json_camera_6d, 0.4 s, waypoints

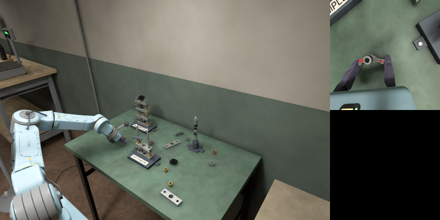R -232 180 1260, 53 56 64, 51 39 -77, 58. Base. Camera 767, -5 -88 -47
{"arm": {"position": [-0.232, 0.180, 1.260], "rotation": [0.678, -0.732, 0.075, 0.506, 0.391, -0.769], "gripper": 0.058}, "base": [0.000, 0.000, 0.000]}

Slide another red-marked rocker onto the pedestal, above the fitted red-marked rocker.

{"arm": {"position": [-0.229, 0.150, 1.117], "rotation": [0.618, -0.772, 0.152, 0.616, 0.354, -0.704], "gripper": 0.048}, "base": [0.000, 0.000, 0.000]}
